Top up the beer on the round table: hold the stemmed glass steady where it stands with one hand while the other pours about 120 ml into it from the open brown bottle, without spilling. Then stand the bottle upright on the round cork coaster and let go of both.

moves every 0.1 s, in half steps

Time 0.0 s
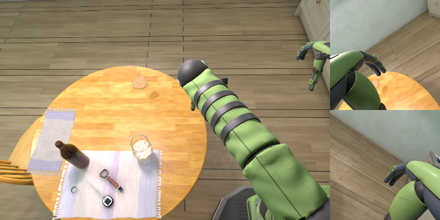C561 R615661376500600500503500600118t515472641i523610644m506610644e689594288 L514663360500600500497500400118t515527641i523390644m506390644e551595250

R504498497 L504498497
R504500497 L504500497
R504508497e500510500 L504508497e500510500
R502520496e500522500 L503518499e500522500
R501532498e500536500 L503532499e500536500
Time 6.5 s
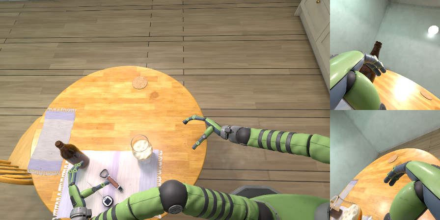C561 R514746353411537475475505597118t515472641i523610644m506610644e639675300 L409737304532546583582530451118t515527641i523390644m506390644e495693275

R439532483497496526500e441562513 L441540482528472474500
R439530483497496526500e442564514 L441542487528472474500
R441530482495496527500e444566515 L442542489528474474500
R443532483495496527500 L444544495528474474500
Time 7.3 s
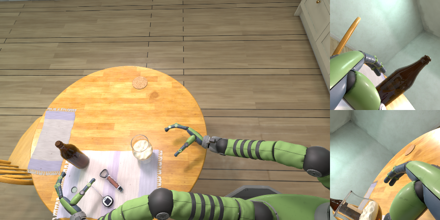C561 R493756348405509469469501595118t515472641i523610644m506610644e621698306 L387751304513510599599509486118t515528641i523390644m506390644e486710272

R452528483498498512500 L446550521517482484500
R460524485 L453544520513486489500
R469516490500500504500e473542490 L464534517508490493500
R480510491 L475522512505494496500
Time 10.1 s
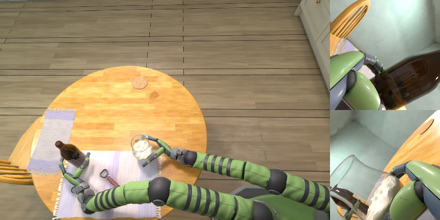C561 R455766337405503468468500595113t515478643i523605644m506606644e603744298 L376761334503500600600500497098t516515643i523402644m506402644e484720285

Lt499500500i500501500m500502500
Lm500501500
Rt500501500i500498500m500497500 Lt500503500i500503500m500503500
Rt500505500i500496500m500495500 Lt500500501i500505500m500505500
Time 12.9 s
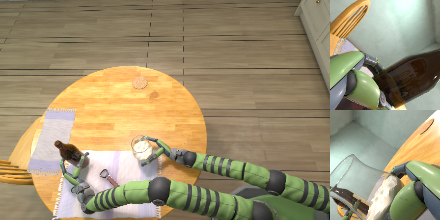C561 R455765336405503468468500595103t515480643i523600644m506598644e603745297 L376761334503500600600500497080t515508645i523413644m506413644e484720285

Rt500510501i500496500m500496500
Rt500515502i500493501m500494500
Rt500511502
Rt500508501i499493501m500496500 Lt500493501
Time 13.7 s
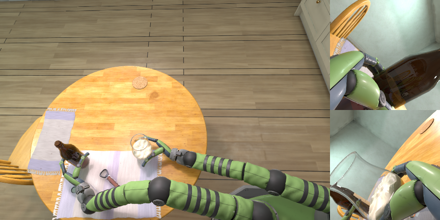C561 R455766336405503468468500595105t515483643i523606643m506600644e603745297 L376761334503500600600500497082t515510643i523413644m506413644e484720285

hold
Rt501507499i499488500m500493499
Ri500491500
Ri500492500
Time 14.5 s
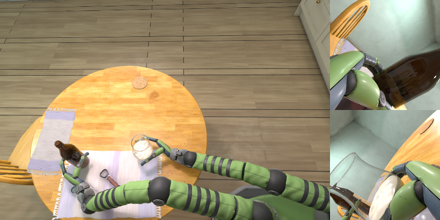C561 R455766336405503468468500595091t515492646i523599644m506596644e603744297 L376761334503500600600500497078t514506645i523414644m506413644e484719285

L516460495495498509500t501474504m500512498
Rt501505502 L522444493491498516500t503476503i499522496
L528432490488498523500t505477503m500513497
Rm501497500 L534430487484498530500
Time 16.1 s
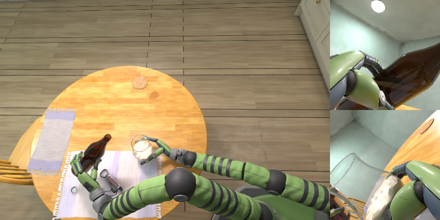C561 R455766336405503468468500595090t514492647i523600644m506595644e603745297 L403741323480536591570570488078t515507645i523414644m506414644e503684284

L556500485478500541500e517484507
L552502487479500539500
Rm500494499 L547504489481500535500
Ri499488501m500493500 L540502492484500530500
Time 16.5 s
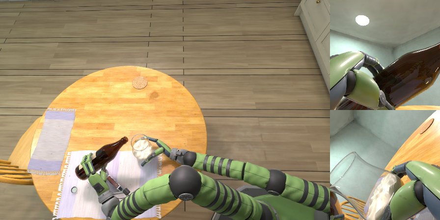C561 R455766336405503468468500595102t514484644i524603643m506598644e603745297 L411742320470540587552583479078t516507645i523414644m506414644e507681285

L533504493487500525500t500474504
L523500494490500519500
Ri499487501m501492499 L516498495493500512500
Ri499488500 L511496497496500507500
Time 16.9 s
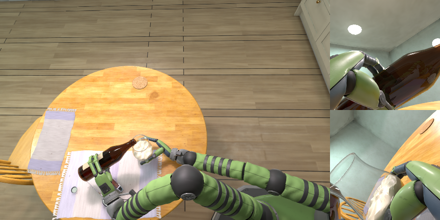C561 R455766336405503468468500595090t514492647i523600644m506595644e603745297 L415743319465542584541587474077t515507645i523415644m506414644e508679285

L508496498
Ri499490500
Rt502510502m500495499
hold
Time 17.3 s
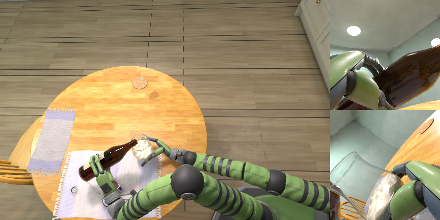C561 R455766336405503468468500595101t514484644i523603643m506598644e603745297 L416744319464542583540588473077t515507645i523415644m506414644e508679285

hold
L499486497496500507500
L497480496493500512500
L496474495491500516500
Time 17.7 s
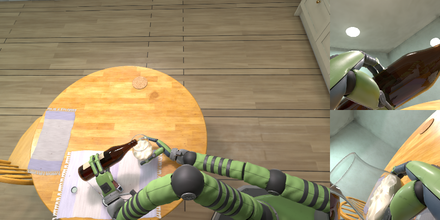C561 R455766337405503468468500595092t515491647i523600644m505596644e603745297 L415743319463542583538588472077t515507645i523415644m506414644e508679285

L496472495491500516500
L496472498491498516500t501476504i498520497
L498474499492498514500
L499476497492500511500
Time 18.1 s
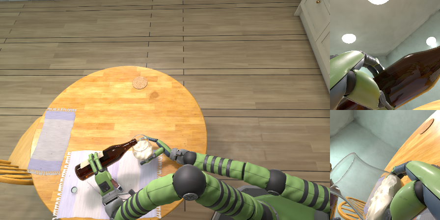C561 R455766337405503468468500595091t515491647i523600644m505595644e603745297 L414739319458542581529590468077t515507646i522415644m506415644e510677284

L500478496494500511500
L502478496494502511500t501469503i499520496m500510497
Rt500508502m501493500 L502478496495502509500
L502478496496502507500
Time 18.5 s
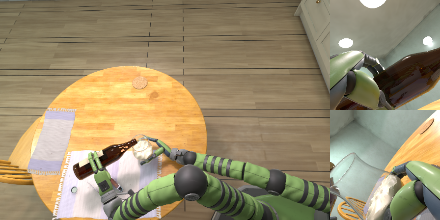C561 R455766337405503468468500595092t515490646i523600644m505595644e603745297 L413736319456542579523591465078t514508645i523415644m506414644e510677284

L502482496497500505500
L504484497498500504500
Rm501494499 L504488497498500504500
Rm501492499 L504490497
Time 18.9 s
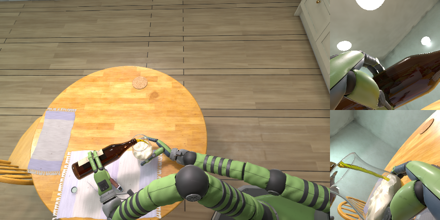C561 R455766336405503468468500595095t514488646i523601644m505596644e603745297 L413734319455542579521591463079t513508644i523415644m506414644e511676283

hold
hold
hold
hold
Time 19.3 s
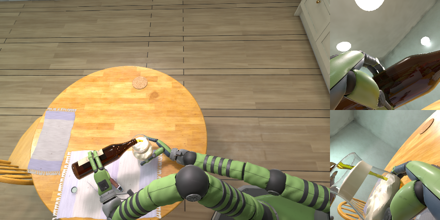C561 R455766336405503468468500595094t514489646i523601644m506596644e603745297 L413734319455542579520591463079t513508644i523415644m506414644e511676283

hold
hold
hold
hold
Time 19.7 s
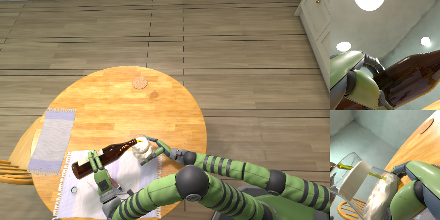C561 R455766336405503468468500595094t514489646i523601644m506596644e603745297 L413734319455542579520591463079t513508644i523414644m506414644e511676283

hold
hold
hold
hold
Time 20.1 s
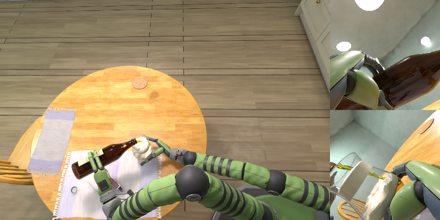C561 R455766336405503468468500595094t514489646i523601644m506596644e603745297 L413734319455542579520591463079t513508644i523414644m506414644e511676283

hold
hold
hold
hold
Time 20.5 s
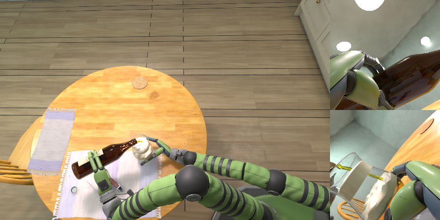C561 R455766336405503468468500595094t514489646i523601644m506596644e603745297 L413734319455542579520591463079t513508644i523414644m506414644e511676283

hold
hold
hold
hold
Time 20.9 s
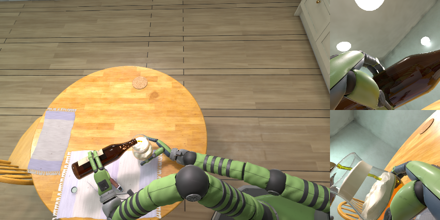C561 R455766336405503468468500595094t514489646i523601644m506596644e603745297 L413734319455542579520591463079t513508644i523414644m506414644e511676283

hold
hold
hold
L504508497505500491500
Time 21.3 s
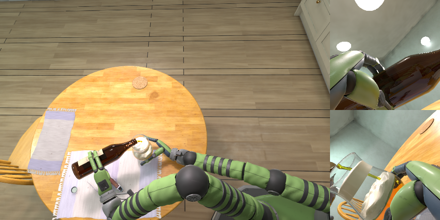C561 R455766336405503468468500595094t514489646i523601644m506596644e603745297 L413734319455542579520591463079t513508644i523414644m506414644e511676283

L505522498509498482500
L507534499515496472500
L511536501517496468500
L512530502515498472500
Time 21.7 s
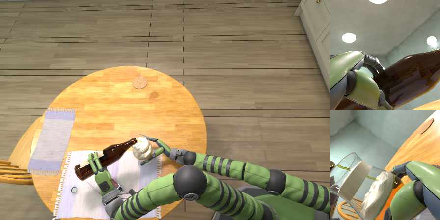C561 R455766336405503468468500595094t514489646i523601644m506596644e603745297 L414740319460543581533589470079t513507644i523414644m506414644e510677284

L511522501512498477500
L510516503509500482500
L510512503509500484500
L508508502506500489500
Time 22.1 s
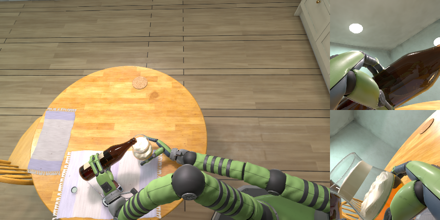C561 R455766336405503468468500595094t514489646i523601644m506596644e603745297 L416744320465542584545586475079t514507644i522414644m506414644e509679285

hold
hold
hold
hold
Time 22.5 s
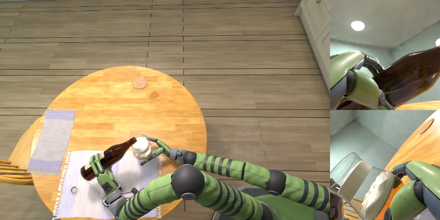C561 R455766336405503468468500595094t514489646i523601644m506596644e603745297 L416745321466542584547585477079t514507644i522414644m506414644e509679285

hold
hold
hold
Lt501470504
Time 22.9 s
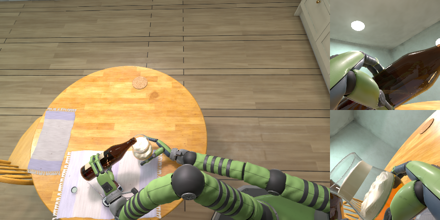C561 R455766336405503468468500595094t514489646i523601644m506596644e603745297 L416745321466542584547585477079t514507644i522414644m506414644e509679285

hold
hold
hold
hold
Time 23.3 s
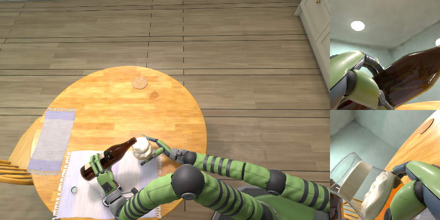C561 R455766336405503468468500595094t514489646i523601644m506596644e603745297 L416745321466542584547585477079t513508644i522414644m506414644e509679285

hold
hold
hold
hold
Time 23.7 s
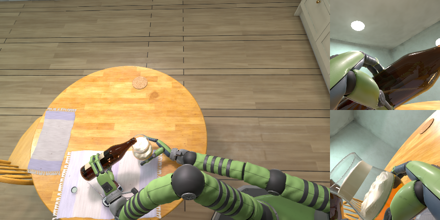C561 R455766336405503468468500595094t514489646i523601644m506596644e603745297 L416745321466542584547585477079t513508644i522414644m506414644e509679285

hold
hold
hold
hold
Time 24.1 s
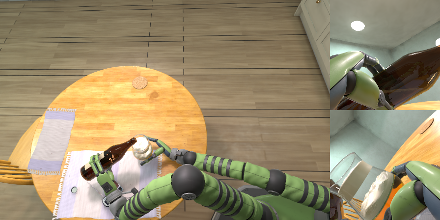C561 R455766336405503468468500595094t514489646i523601644m506596644e603745297 L416745321466542584547585477079t513508644i522414644m506414644e509679285

hold
hold
hold
hold
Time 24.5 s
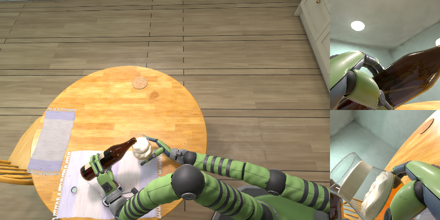C561 R455766336405503468468500595094t514489646i523601644m506596644e603745297 L416745321466542584547585477079t513508644i522414644m506414644e509679285

hold
hold
hold
hold
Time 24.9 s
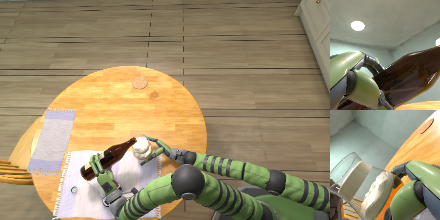C561 R455766336405503468468500595094t514489646i523601644m506596644e603745297 L416745321466542584547585477079t513508644i522414644m506414644e509679285

hold
L504488502
L504482509501502498500
L504468522504504493500
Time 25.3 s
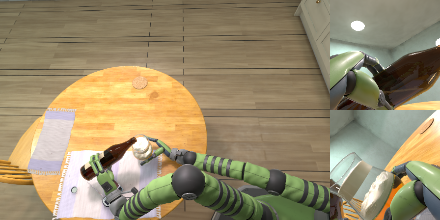C561 R455766336405503468468500595094t514489646i523601644m506596644e603745297 L416745321466542584547585477079t513508644i522414644m506414644e509678285

L504454539506504489500
L505438557507504483500
L509426575510504478500t503469505
L512424588511504474500
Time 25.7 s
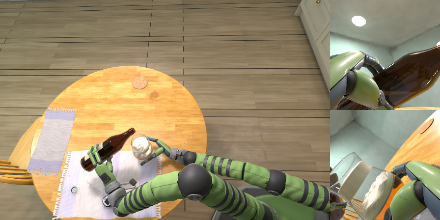C561 R455766336405503468468500595094t514489646i523601644m506596644e603745297 L418736331473541587555581479079t513507644i522414644m506414644e514673284

L514426596512502473500
L514430601511502472500
L517436604511502472500
L519442608511504472500
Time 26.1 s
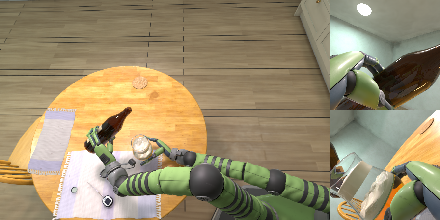C561 R455766336405503468468500595094t514489646i523601644m506596644e603745297 L420725349481540590568571483077t514506645i522414644m506413644e522667282

L520450611512504473500
L521456613512504473500t501471504i499522496
L521462613512504473500
L523470614511504474500
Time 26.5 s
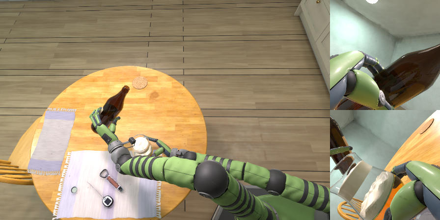C561 R455766336405503468468500595094t514489646i523601644m506596644e603745297 L425718369491536593579559485077t513505646i522414644m506413644e524666285

L523474617511504474500
L523482617511504474500
L524486620511504474500
L523494617511502474500
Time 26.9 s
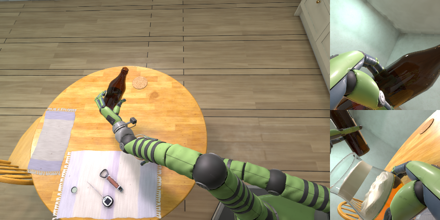C561 R455766337405503468468500595094t514489646i523601644m506596644e603745297 L429715390499530595588546486077t513505646i522414644m506413644e524668291

L525500618513504475500
L525508618514504474500
L525514618514504474500
L525520618514504474500
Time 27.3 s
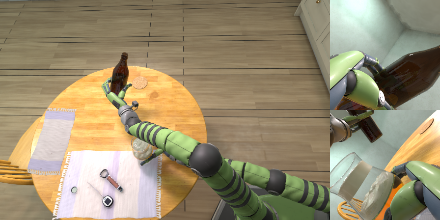C561 R455766337405503468468500595094t514489646i523601644m506596644e603745297 L434716411506522597594531487077t512505646i522414644m506413644e522673301

L524526615514504474500
L525536613514504474500t504473503i499523496m500513497
L523544610514504474500
L523554605513506475500
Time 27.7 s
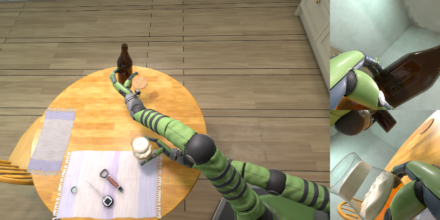C561 R455766337405503468468500595094t514489646i523601644m506596644e603745297 L439722432512513598598516486078t512506645i522414644m505413644e520683314

L523562601512506477500
L522568594512506482500
L519574587510504485500
L516578577507504490500
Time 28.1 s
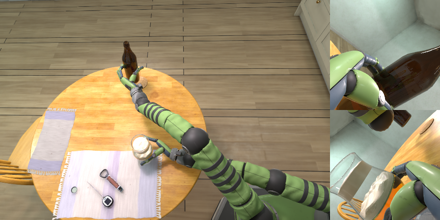C561 R455766337405503468468500595094t514489646i523601644m506596644e603745297 L443735450517504598598505483078t513506645i522413644m505413644e517698326

L514578567503504495500
L513568552501504498500
L511554538
L507536524
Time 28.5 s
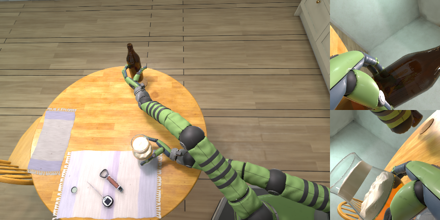C561 R455766337405503468468500595094t514489646i523601644m506596644e603745297 L445748460520503598598502480078t513506645i522413644m505413644e516712334

L506522514
hold
L504500500
hold
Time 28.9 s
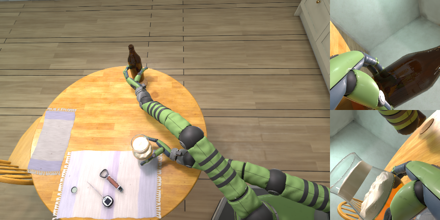C561 R455766337405503468468500595094t514489646i523601644m506596644e603745297 L445752462520502598598502480078t513506645i522413644m505413644e516716336

hold
hold
hold
hold
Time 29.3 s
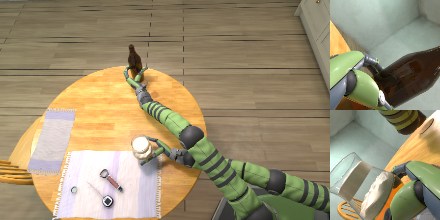C561 R455766337405503468468500595094t514489646i523601644m506596644e603745297 L446752462519502598598502480078t513506645i522413644m505413644e516716336

hold
L502492496t505472504
hold
hold
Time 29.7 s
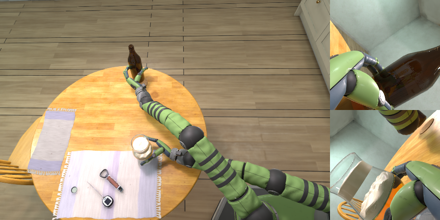C561 R455766337405503468468500595094t514489646i523601644m506596644e603745297 L445752462519502598598502480079t513507645i522413644m505413644e516715336

L504498497500502500500
L504506497
L503518499
L501524498498500499500
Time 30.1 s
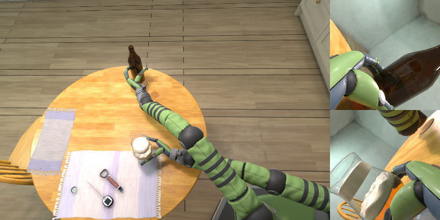C561 R455766337405503468468500595094t514489646i523601644m506596644e603745297 L446753462520502598598502480079t514507645i522413644m505413644e516717336

L501524498
L502518496
L502512496
L502506496
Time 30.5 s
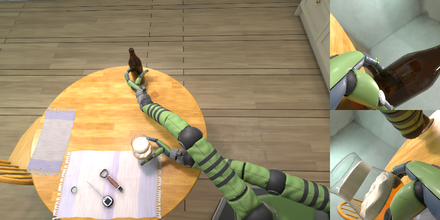C561 R455766337405503468468500595094t514489646i523601644m506596644e603745297 L446759462520503598598501480079t514507645i522413644m505413644e515719337

hold
hold
hold
L504494497t502479504i499517498m500509498
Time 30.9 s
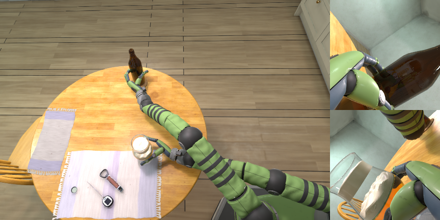C561 R455766337405503468468500595094t514489646i523601644m506596644e603745297 L445760462520503598598501480079t514507645i522413644m505413644e515720337

Rt501504501i500493501m501498500 Lt501493502i500506500m500503500
Rt501493498i500501501m501506500 Lt500501501i500499500m500499500
Rt501486496i500507501m501512500 Lt500501502i500499500m500499500
Rt502485495i500508500m500513500 Lt501499501i500498500m500498500
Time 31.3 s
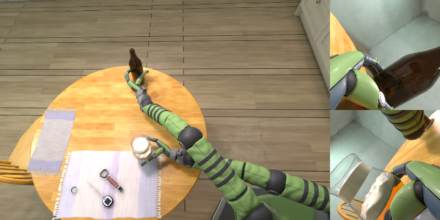C561 R455765337405503468468500595104t514483645i523603645m506601644e603745297 L446759462520503598598501480082t513508645i522411644m505411644e515720337

Rt502488495m500508499 L501500498500500500500t501502500i500498500m500498500
R504500497500500500500t501495498i500502499 Lt501507498i500493500m500493500
Rt500499500 Lt501512498i501489500m501489500
R504498497 Lt501510498m501491499
